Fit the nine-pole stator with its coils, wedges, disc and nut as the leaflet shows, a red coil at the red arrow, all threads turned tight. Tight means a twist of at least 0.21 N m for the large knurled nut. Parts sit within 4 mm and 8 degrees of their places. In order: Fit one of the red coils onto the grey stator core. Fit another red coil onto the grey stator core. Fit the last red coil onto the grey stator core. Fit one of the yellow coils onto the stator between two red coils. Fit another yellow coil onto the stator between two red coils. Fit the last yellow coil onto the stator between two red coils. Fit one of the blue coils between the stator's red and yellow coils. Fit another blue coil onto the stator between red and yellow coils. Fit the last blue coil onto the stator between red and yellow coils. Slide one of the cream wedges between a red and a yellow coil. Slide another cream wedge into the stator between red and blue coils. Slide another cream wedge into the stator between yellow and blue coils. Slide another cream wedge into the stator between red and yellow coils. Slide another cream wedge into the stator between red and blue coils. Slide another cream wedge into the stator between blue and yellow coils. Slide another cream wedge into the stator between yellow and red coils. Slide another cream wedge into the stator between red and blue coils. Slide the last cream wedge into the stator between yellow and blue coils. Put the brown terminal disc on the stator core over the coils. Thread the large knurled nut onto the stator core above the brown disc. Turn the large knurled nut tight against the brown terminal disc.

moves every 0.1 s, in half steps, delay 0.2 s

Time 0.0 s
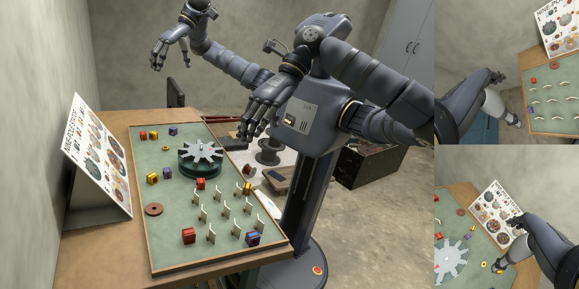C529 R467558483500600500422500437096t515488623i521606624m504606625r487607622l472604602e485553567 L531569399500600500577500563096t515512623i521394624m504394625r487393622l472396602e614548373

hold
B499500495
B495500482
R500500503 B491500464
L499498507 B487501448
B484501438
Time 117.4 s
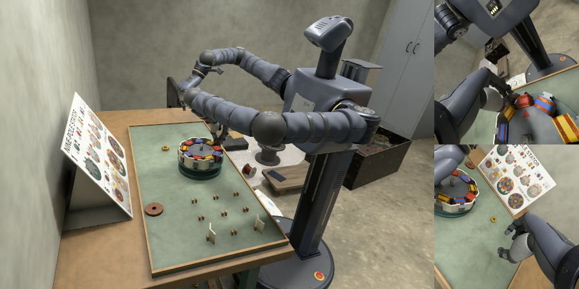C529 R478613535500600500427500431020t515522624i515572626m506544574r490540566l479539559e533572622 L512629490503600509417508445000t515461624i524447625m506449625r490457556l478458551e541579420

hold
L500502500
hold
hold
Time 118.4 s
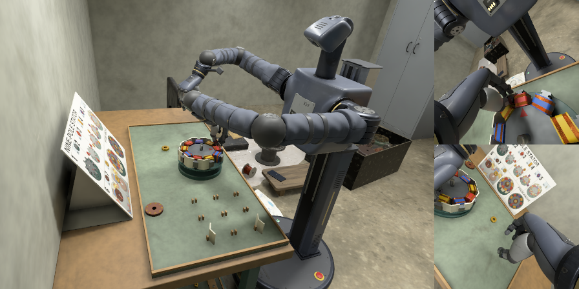C529 R478613535500600500427500431020t515522624i515572626m506544574r490540566l479539559e533572622 L512631490503600508417507445000t515461624i524447625m506449625r490457556l478458551e541580420

L500490500t500504500i500495500m500496500
L501478498500498500500t500508500i500493500m500491500r500500503l501502502e504480495
L506470489500490500500r500501504l501503503
L510470475498476499500t500504501r500502507l500502505
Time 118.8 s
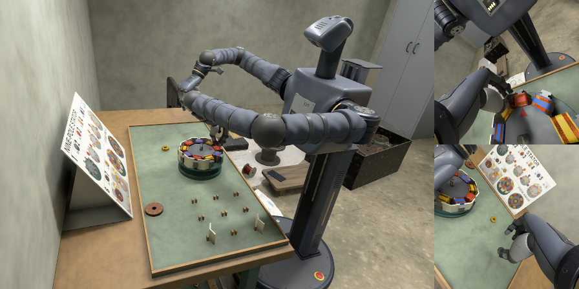C529 R478613535500600500427500431020t515522624i515572626m506544574r490540566l479539559e533572622 L512630490503600509417507445006t515464624i524442625m506445625r490457556l478458551e542579420

L517480450497454500500t500500501
L525492428499436502500r500500503l500500503e570486384
L532500415500426500500t500499500r500500502e593482375
L533504414498420499500r500500502l501500502
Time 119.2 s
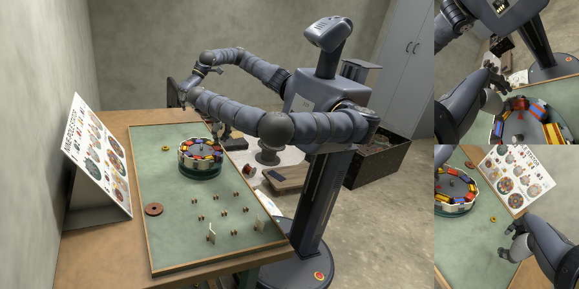C529 R478613535500600499427500431020t515522624i515572626m506544574r490540566l479539559e533572622 L514625483501600507433506426017t515470625i524438625m506438625r490459563l478461556e551575403

L532506415498418499500
L530510414498418499500l500500502e619484413
L532514413498418499500r500501501e620480430
L532516413498420499500l500500501e623480442
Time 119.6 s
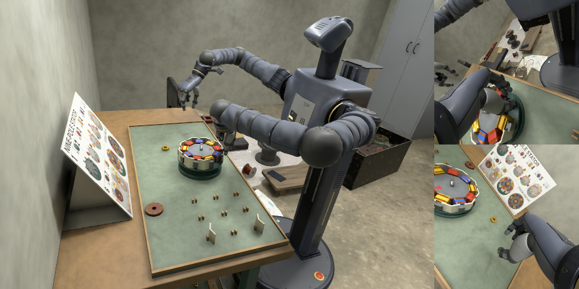C529 R478613535500600500427500431020t515522624i515572626m506544574r490540566l479539559e533572622 L521626464497600505487505401016t515469625i524438625m506438625r490459565l479461558e574571381

L532516415498420499500
L532516415498418496500
L530516414498418496500
L530516414500418497500
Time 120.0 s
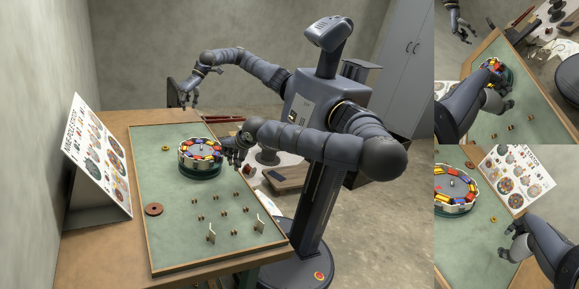C529 R478613534500600500427500431020t515522624i515572626m506544574r490540566l479539559e533572622 L527630445496600502546504411016t515469625i524438625m506438625r490460566l479461560e601569370

L530516414500418497500
L530518414500418497500
L529518413500418497500
L529516413498418496500
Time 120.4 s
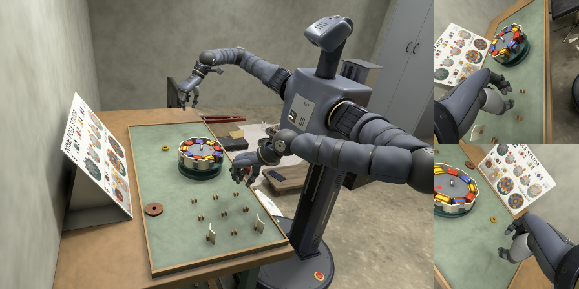C529 R478613534500600500427500431020t515522624i515572626m506544574r490540566l479539559e533572622 L534633426497600500589503454016t515469625i524438625m506438625r490460566l479461560e622574367

L528516414498422496500
L525516420500428497500
L520512439500444497500
L511506460500464497500
